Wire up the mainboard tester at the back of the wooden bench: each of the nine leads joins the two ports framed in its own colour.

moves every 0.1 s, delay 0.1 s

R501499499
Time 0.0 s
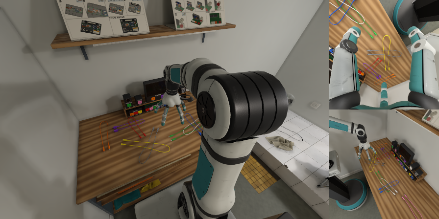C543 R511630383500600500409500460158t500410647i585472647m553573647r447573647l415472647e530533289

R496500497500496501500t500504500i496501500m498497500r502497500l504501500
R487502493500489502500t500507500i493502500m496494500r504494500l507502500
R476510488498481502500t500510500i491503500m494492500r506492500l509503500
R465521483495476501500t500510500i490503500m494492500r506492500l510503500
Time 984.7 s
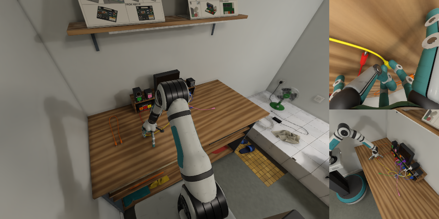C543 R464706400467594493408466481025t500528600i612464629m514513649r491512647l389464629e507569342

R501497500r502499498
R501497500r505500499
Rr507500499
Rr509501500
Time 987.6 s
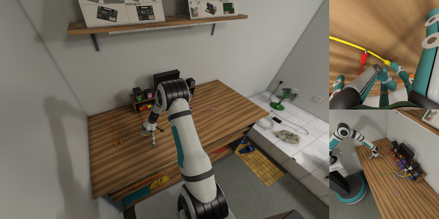C543 R464705400467594493408466481035t500528600i612464629m515519647r486520647l389464629e507568342

R502498498500496501500
R502500498500495501500
R502502498500496500500
R501502499
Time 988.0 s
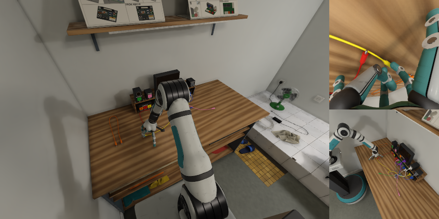C543 R465705399466594491409465475035t500528600i612464629m515519647r486520647l389464629e507568342

R501502499
R501502499
R501502500
hold
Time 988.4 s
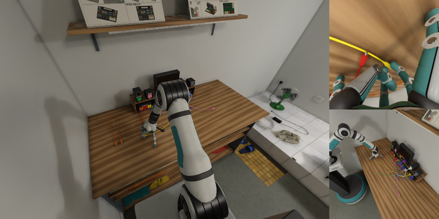C543 R465707399467594491410466475035t500528600i612464629m515519647r486520647l389464629e507569343

hold
hold
hold
R501499498
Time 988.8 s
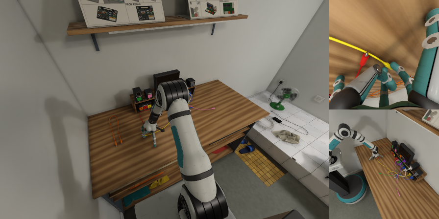C543 R465707399467594491410466475035t500528600i612464629m515519647r486520647l389464629e507570343

hold
hold
R501499499
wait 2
Rm497496500r503496500
hold
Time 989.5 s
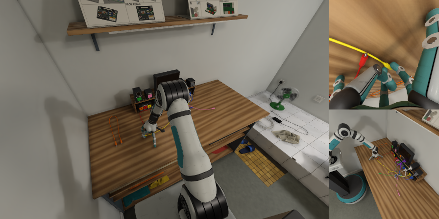C543 R465707399467594491410466475035t500528600i612464629m515519647r486520647l389464629e507569343

Rm497496500r503496500
Rm497496500r503496500
Rm496497500r502496500
Rm496497500r502496500
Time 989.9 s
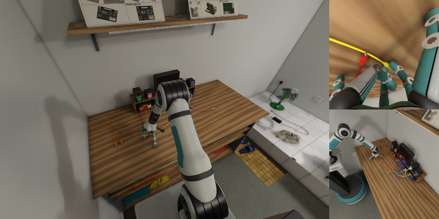C543 R465707399467594491410466475030t500528600i612464629m513516648r488517648l389464629e507569343

Rm495497500r503495500
Rm494496499r504494498
Rm492495497r506492496
Rm490493495r507492495
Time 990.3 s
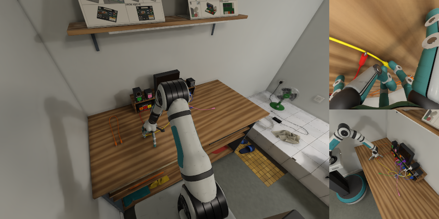C543 R469706398467594491410465474028t500528600i612464629m512515649r488515650l389464629e511569342

Rm490494495r509493495
Rr510495495
Rr512497495
hold
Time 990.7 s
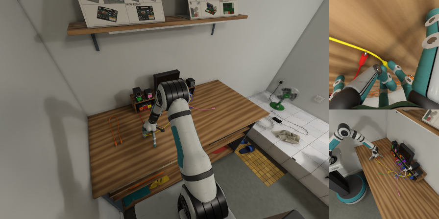C543 R465706399466594491410465475024t500528600i612464629m510513649r488511648l389464629e507569343

Rm493497497
R502500499
R502499499
hold
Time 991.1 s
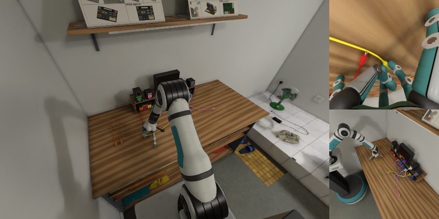C543 R465706399467594491410465475024t500528600i612464629m511513649r489511648l389464629e507569343

R501498500
R501497500
hold
R501497499
